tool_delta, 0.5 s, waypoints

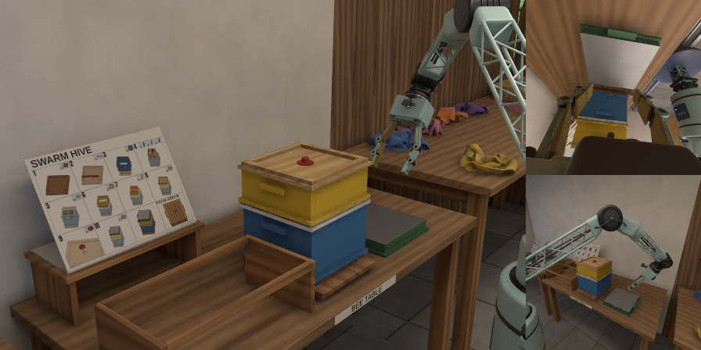R 425 657 1936, -41 79 -46, 75 0 -67, 104. Base. Camera 874, 0 34 94, 100 1 0

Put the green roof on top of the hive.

R668505557501495502500 B500500500
